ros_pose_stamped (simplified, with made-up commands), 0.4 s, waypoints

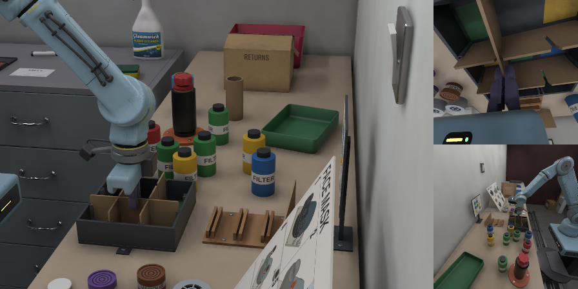R 531 -14 64, 0 0 -100, 1 100 0, 2. Camera 864 -1003 643, -16 90 -41, 99 17 -1
pose: {position: {x: 0.5307, y: -0.0143, z: 0.0635}, orientation: {x: -0.003, y: -1.000, z: 0.000, w: 0.001}}
gripper: {position: 0.0017}

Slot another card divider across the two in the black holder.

pose: {position: {x: 0.5309, y: -0.0142, z: 0.0586}, orientation: {x: -0.003, y: -1.000, z: 0.000, w: 0.004}}
gripper: {position: 0.0170}
